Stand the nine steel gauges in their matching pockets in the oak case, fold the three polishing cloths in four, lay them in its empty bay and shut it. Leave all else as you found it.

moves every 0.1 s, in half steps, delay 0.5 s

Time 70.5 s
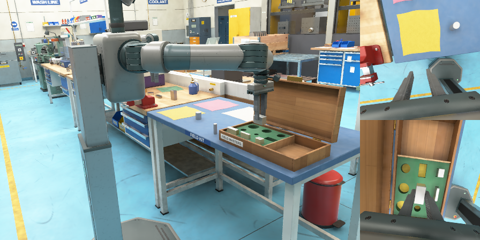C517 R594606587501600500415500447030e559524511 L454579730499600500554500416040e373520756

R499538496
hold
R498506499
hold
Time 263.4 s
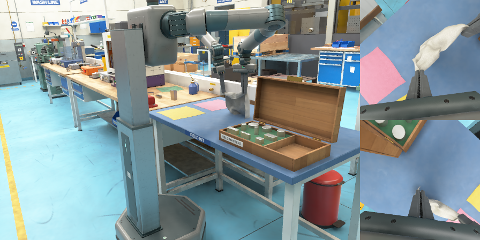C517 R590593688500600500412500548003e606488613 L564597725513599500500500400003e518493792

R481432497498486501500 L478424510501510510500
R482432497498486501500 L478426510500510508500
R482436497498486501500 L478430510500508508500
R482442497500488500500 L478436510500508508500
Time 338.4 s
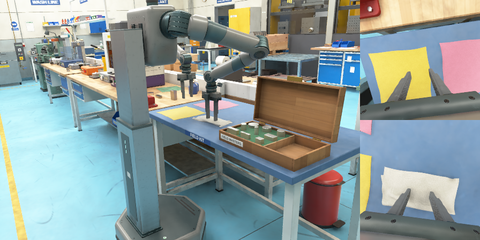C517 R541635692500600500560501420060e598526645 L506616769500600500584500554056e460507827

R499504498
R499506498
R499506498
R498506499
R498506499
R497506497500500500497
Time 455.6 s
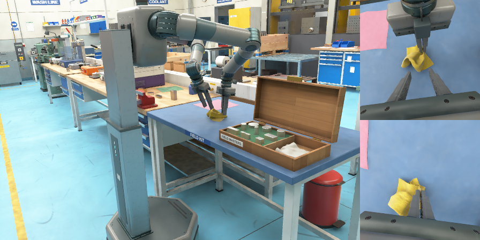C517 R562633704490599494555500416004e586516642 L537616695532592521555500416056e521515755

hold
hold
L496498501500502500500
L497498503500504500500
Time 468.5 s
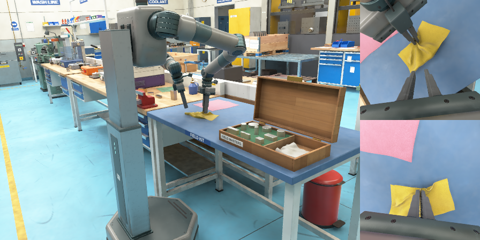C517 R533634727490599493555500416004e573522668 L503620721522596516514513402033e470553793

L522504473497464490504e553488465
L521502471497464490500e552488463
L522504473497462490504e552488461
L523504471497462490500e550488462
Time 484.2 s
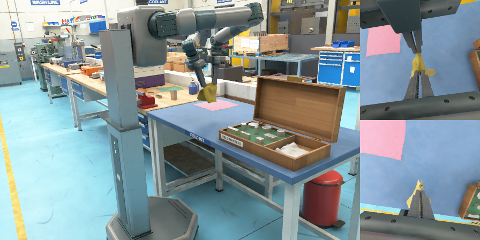C517 R548584709490599494555500416004e588485643 L531584699530593520555500416008e517507768

hold
hold
hold
hold
hold
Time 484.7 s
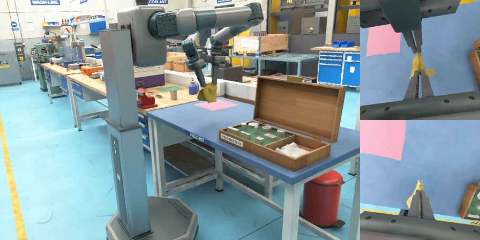C517 R547583710490599494555500416004e588485643 L531584699530593520555500416008e517507768

B500500499
B501499494
B502497485
B504496474
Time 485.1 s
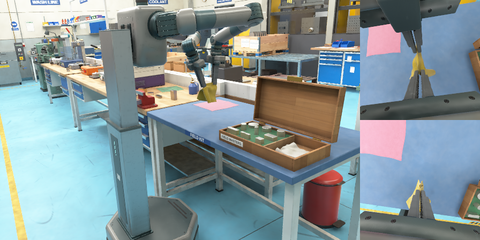C517 R547583710490599494555500416004e588485643 L531584699530593520555500416008e517507768

B506494465
R501498496 B507493456
B508491447
B509490439
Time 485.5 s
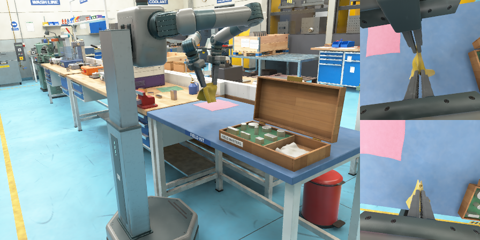C517 R549583707490599494553500415004e588485640 L532584697531593519553500415008e519507766

B510488432
B510487427
B511487422
B511486419
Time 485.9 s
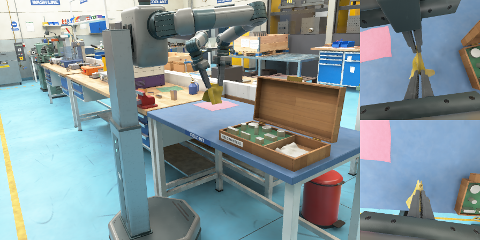C517 R558584693489599495543500410004e589485621 L540584685533593516543500410008e536507755

B512486416
B512485415
B512486415
B512486416
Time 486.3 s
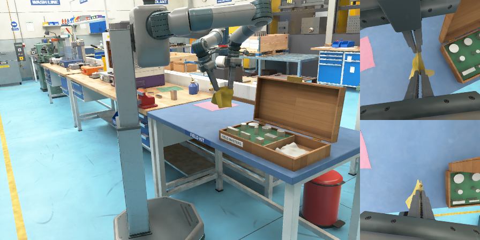C517 R570583661489599498520500402004e584485588 L551584657536593508520500402008e560507730

B511486419
B511487423
B510488428
B510489433
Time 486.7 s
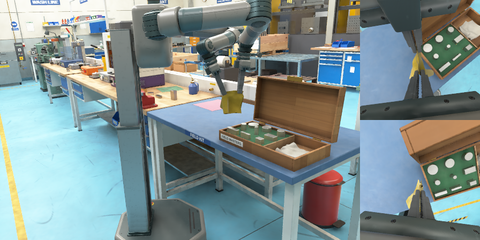C517 R574583630488599500499500400004e571485552 L554584631536593500499500400008e581507696

L499498504 B509490440
B508491449
B506493457
B505494466
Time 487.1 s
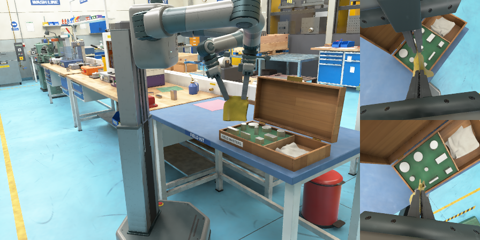C517 R571583598489599503477500403004e550485523 L552584603536593492476501403002e593507660

B503496476
B502498486
hold
hold
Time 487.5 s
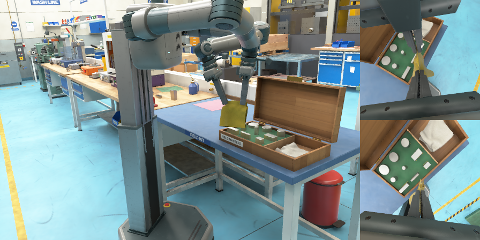C517 R565583576489599505462500408004e533485506 L547584584534593487462501408002e596507635

hold
hold
L498498501500502500500
hold
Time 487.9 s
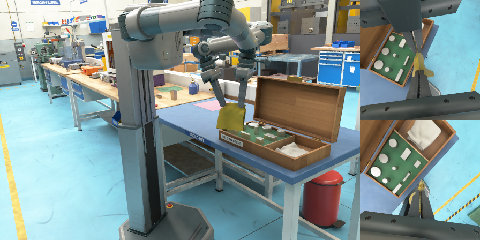C517 R562583570490599505457500410004e527485501 L545584579533593485457500410002e596507627

hold
hold
hold
hold
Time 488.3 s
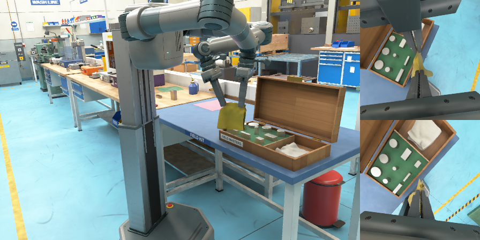C517 R563583571489599505457500410004e527485501 L545584579533593485457500410002e596507627

hold
hold
R502498499 L504500499
R507498496500502500500 L511500495499500498500
R516498491502506499500 L521500492501502498500
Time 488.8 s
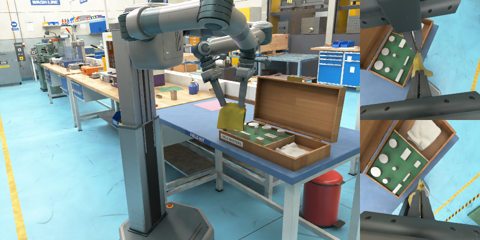C517 R563583570489599505457500410004e527485501 L545584579533593484457500410002e597507627

R525498487501508498500 L530498490501506498500
R538498481503512497500 L542498486503510497500
R548496477503516497500 L552498484503514497500
R560496469505518496500 L565498480503518497500
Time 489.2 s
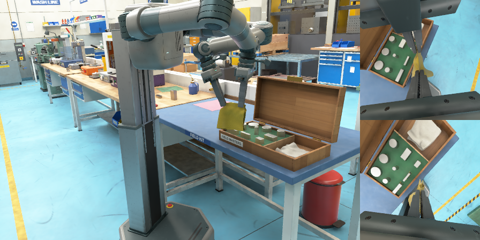C517 R563583570489599505457500410004e527485501 L546584579533593484457500410002e597507628

R567496465505522495500 L575496477505520496500
R574496461505522495500e497508497 L582496475505522495500
R578496460505524495500 L586494472505524495500
R578496458505524495500 L588494472505524495500
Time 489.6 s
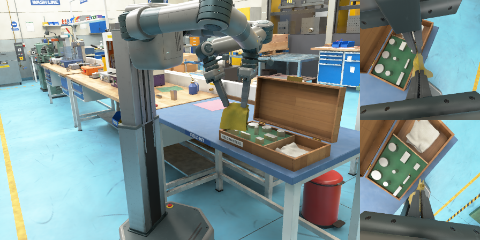C517 R568583567491599507453502412004e526486500 L551584577534593485453502412002e599504630

R578496458505524495500 L588494472505524495500
R578496458505524495500 L590496471505524495500
R578496458507524494500e508516508 L590496471505524495500
R578496460507524494500 L590496471505524495500
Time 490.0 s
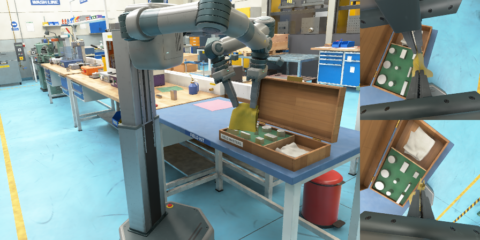C517 R578583562493599510444505417004e525487499 L562584573534593484445506417002e602500637

R578496460506524492500 L590494471505524495500
R577500464506524492500 L590498473507524494500
R578504468508522490500 L592502479508522492500
R581508478509520487500 L593508485509520487500
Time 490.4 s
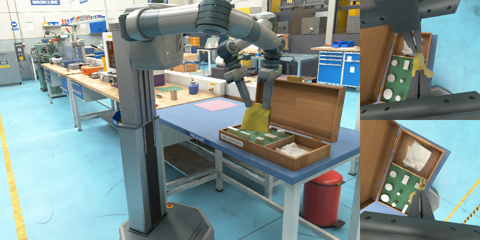C517 R590583556497599514434508425004e526490500 L575584568534592482435509425002e605495643

R583512484510518485500e518538522 L593512491512518484500
R583518492514516482500e514540521 L591516500514516482500
R581520499515514479500 L586520505513514480500
R573522503513512478500 L579520509513510480500
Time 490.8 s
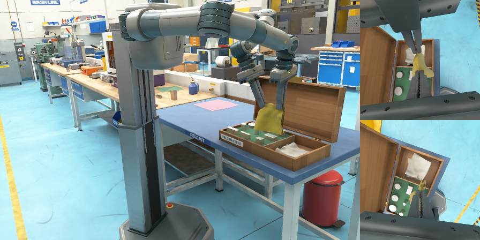C517 R604583549503598518425514435004e528492501 L592583563534592481425515436002e606492646

R566522505511510480500 L569522510511508480500
R555518506510510483500 L558516509510508483500
R545514504508508485500 L548514508508506485500
R532510504507506488500 L535508505508504490500
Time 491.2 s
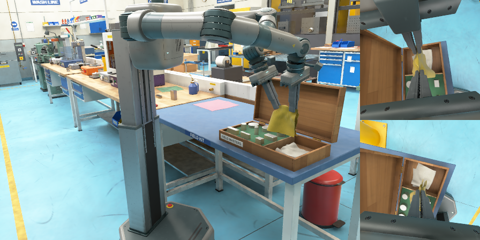C517 R615585547511597523421523443004e530498504 L604586562539590483421524443002e606491646

R522506504 L524506506504502493500
R511502503503502495500 L513502503503502495500
hold
hold
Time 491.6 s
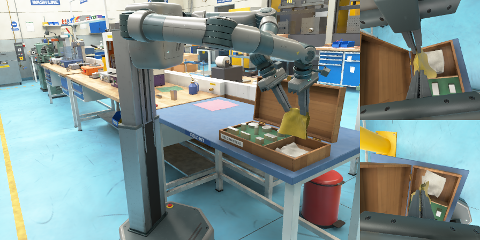C517 R626589547521593528421534449004e531504506 L615589563547587487421535449002e606492645

hold
hold
hold
hold
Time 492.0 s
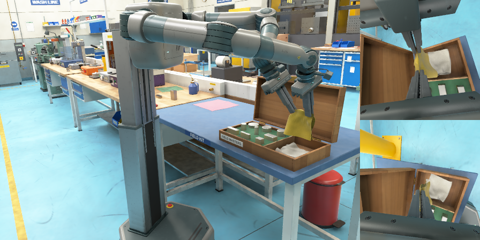C517 R629590547526592530422538451004e531506507 L619590564550586488422539451002e606492644

hold
R494496502 L498496501
hold
hold
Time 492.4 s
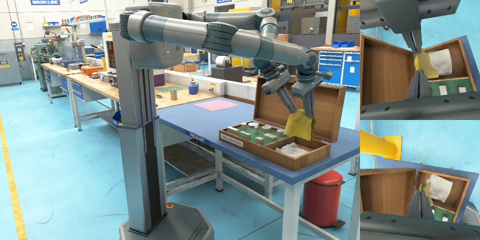C517 R630590547526592530422539451004e531506507 L620590564551585488422539451002e606492644

L498498501500500500495
R499498502 L499498502
R499498502
L497498503
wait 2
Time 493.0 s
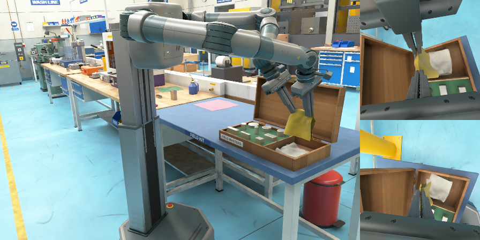C517 R629590547526592530422539451004e531506507 L620590564551585488422539451002e605492644

hold
hold
hold
hold
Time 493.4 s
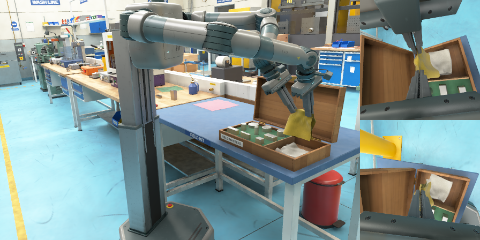C517 R629590547526592530422539451004e531506507 L620590564551586488422539451002e606492644

hold
hold
hold
hold
